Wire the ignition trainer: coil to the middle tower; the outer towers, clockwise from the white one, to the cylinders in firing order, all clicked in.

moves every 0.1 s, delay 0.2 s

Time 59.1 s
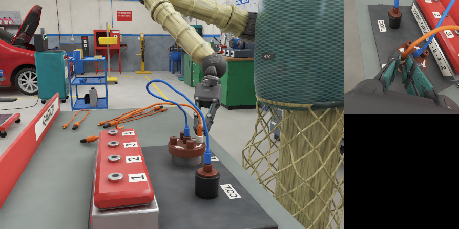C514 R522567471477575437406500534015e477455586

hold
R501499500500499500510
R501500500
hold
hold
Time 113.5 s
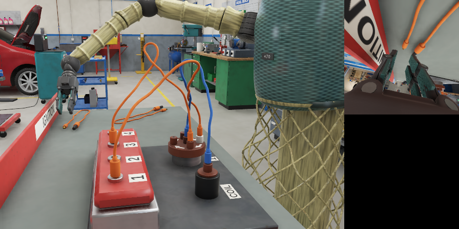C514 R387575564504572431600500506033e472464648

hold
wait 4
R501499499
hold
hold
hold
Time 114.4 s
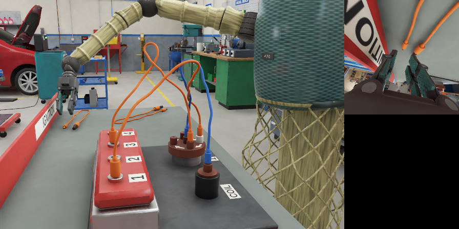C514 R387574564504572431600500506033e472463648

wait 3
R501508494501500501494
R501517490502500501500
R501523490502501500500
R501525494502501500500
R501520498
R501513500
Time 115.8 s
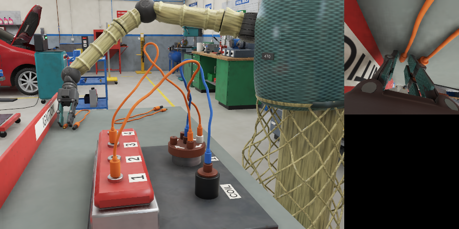C514 R387587560503574433600500505027e470471642

hold
hold
hold
hold
R501490499
R503479497500499500500
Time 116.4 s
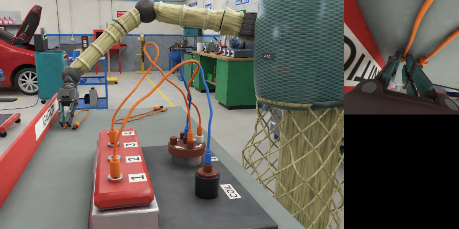C514 R387587561503574433600500505015e470471642

R510468491502496500500
R517464484504492500500
R519468479506487501500
R518477479508484501500
R516484481508482502500e502485471
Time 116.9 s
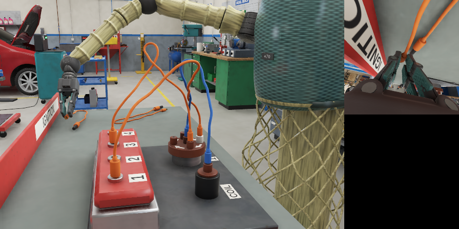C514 R393573555509577437599501516015e472457638

R515487482508482502500e502489471
R515489482508483503500e503488470
R516489481508482503500e504488469
R517490481507482504500
R517492481507482504500
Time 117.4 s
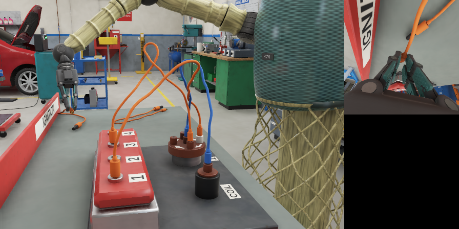C514 R401566545523586455588501547015e473450623

R517492482507483505500
R517492481506483505500
R518492481506483505500
R519493480506482506500
R519494480505482506500
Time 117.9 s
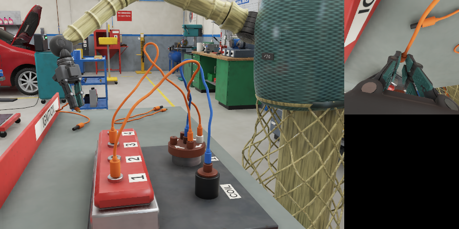C514 R410562535527593474568500573015e477443608

R519494481504483506500
R519494482504483507500
R519494482504483507500e512485481
R521494482503483507500
R521494482503483508500
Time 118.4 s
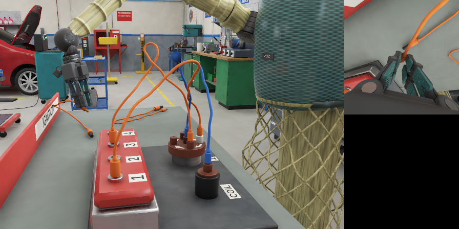C514 R420559524521597490541500591015e482435595

R521494483503483508500
R521494482502482507500
R521495482501482507500
R521495484500483508500
R521494484500483508500e515483490
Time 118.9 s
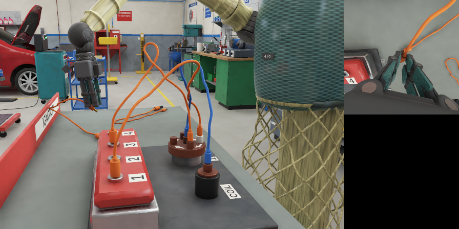C514 R432556513507600500506500600015e490426585

R522494484500483508500
R522495484499483507500
R522496485498483507500
R522495485498483507500
R522495486498483507500
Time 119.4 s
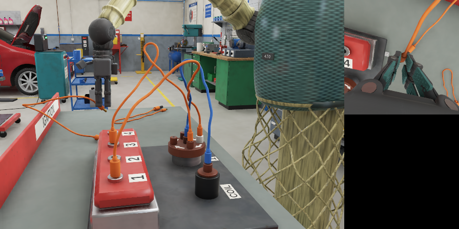C514 R444553505492600498473500596015e499417580

R522495486497483507500
R522496486496483507500
R521495487496482507500e512487499
R521496488496483506500
R521496487495483506500
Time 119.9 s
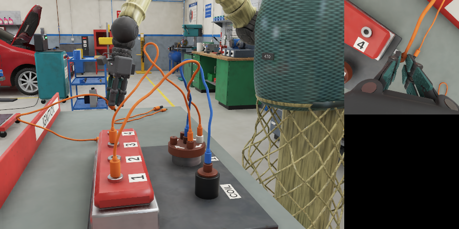C514 R455551497481597488444500583015e507409576

R522496487494482506500
R521496488494482505500
R520495489494483505500
R519496489494483504500
R520497488493483504500
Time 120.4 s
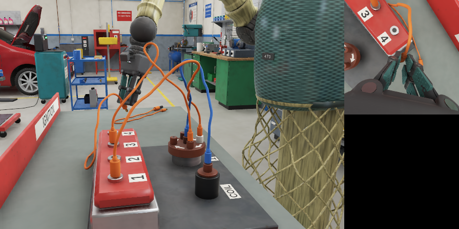C514 R465549491477593472422500563015e512404576

R519497488493483503500
R519496489493483503500
R518497490492483503500
R518498489492482502500
R519498488492482501500
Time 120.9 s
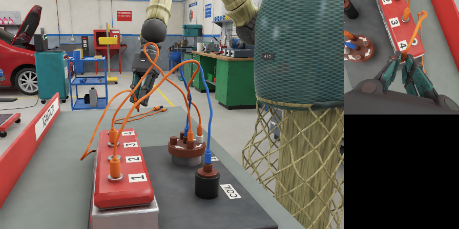C514 R475547484482587454406499535015e512402579

R517498488492483501500
R517500488492483501500
R518500488492482500500
R518500487492482499500e440564557
R517501487491482498500e441577556
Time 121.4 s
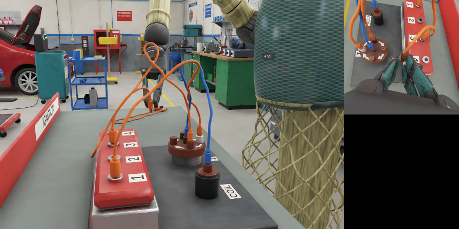C514 R486547477498579439400499502015e495415595

R518502486491483498500e453577542
R522504483492485498500e465572526
R523509482495490499500e479552507
R520514484496494499500e490532492
R512516491498496499500e496516490
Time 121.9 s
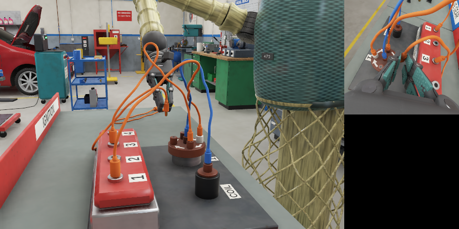C514 R496549469517571432403500475015e474450612

R505515497e498510493
R502508500e500503495
Re500500499
hold
hold
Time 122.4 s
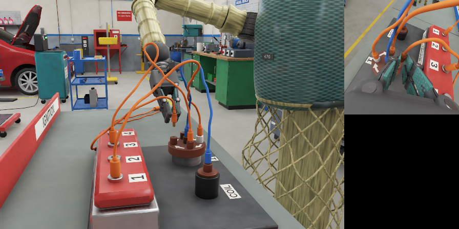C514 R499554467520569431404500472015e472455609

hold
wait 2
R500509500498500500500
R499517501497500499500
R499519501497500499500
R499515501
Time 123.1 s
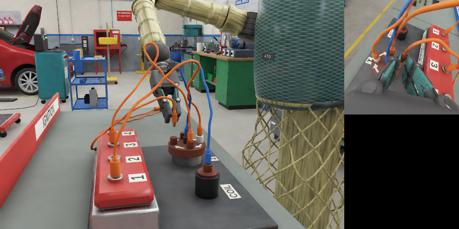C514 R499557467521569430404500471015e472458609

R501510500
R501506500
R500505500
R499506500
R499506500
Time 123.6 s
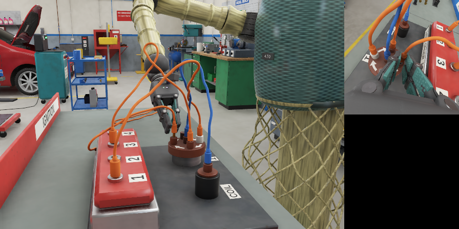C514 R499563467521567429404500472015e471460608

hold
R500503498
hold
R500503499
R500506498501500500500
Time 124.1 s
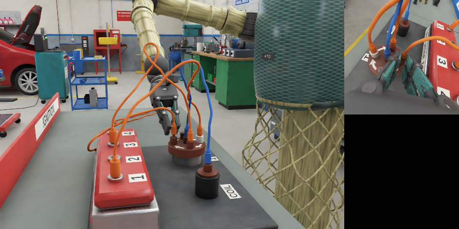C514 R498564467521567429404500472015e471461608

R500511498502500501500e501500492
R500512498503500501500
R500515498
R500516498
hold
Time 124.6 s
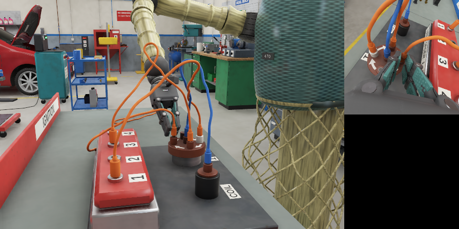C514 R498565467521567429404499471015e471463607

hold
hold
R501515498505500501500
R501516497506500502500
hold
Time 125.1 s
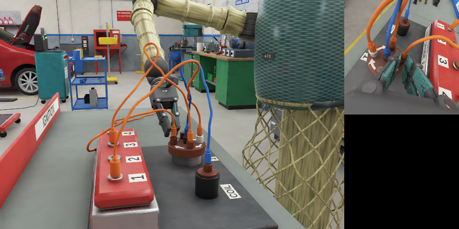C514 R498565467521566428404499472015e471463607

hold
R500508499503500500500
R500502500500500499500
R500500500
hold
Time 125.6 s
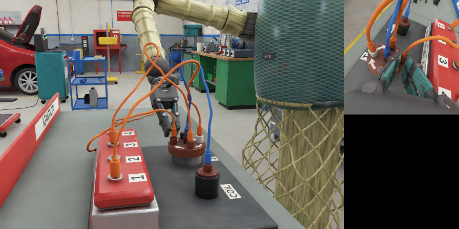C514 R498566467521567428404499472015e471462608

hold
R501504499
R501507499
R501508498500496500500
R500508498501491500500
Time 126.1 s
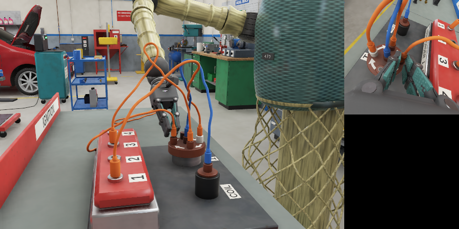C514 R498566467521566428404499472015e471462607

R498508498501489499500
R498508498501487500500
R499507497501484501500
R499507496501482501500
R499507496501482501500
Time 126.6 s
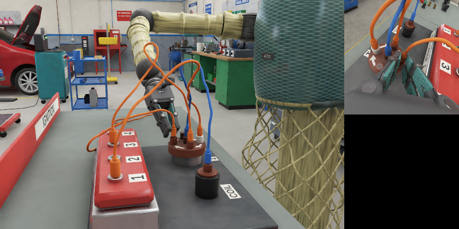C514 R497566467535566433411500454015e467491618

R500507497501492501500
R502507499501507501500
R504507500501516502500
R504507501502518501500e500461497
R503507500502517500500e502454491
